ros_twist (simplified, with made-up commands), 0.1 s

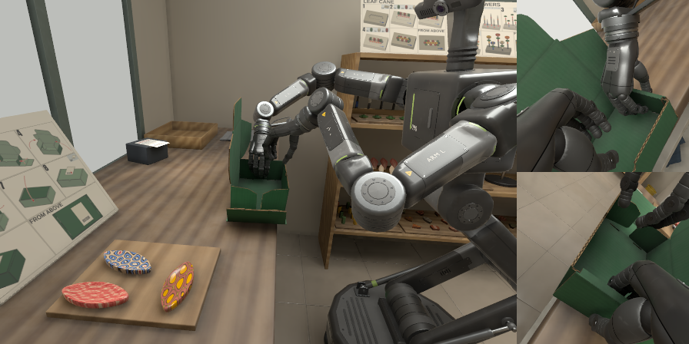R 549 -94 807, 0 0 -100, -4 100 0, 7, tips 17 37 124, 21 58 125, 4 59 124, -13 59 122, -28 58 110. L 499 7 900, 14 -7 -99, -87 48 -15, 24, tips 15 -27 125, 21 -66 125, 4 -66 125, -13 -67 122, -27 -69 110. Base. Camera 506 849 1167, 6 -93 -35, -100 -8 4

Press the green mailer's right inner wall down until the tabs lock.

right_twist: {linear: {x: 0.000, y: 0.000, z: 0.000}, angular: {x: 0.00, y: 0.00, z: 0.00}}
right_gripper: {position: 0.000}
right_thumb: {thumb_x: 0.000, thumb_y: 0.000, thumb_z: 0.000}
right_index: {index_x: 0.000, index_y: 0.000, index_z: 0.000}
right_middle: {middle_x: 0.000, middle_y: 0.000, middle_z: 0.000}
right_ring: {ring_x: 0.000, ring_y: 0.000, ring_z: 0.000}
right_little: {little_x: 0.000, little_y: 0.000, little_z: 0.000}
left_twist: {linear: {x: -0.011, y: -0.138, z: -0.014}, angular: {x: -0.03, y: -0.08, z: 0.73}}
left_gripper: {position: 0.024}
left_thumb: {thumb_x: 0.000, thumb_y: 0.000, thumb_z: 0.000}
left_index: {index_x: 0.000, index_y: 0.000, index_z: 0.000}
left_middle: {middle_x: 0.000, middle_y: 0.000, middle_z: 0.000}
left_ring: {ring_x: 0.000, ring_y: 0.000, ring_z: 0.000}
left_little: {little_x: 0.000, little_y: 0.000, little_z: 0.000}
cmd_vel: {linear: {x: 0.000, y: 0.000}, angular: {z: 0.00}}
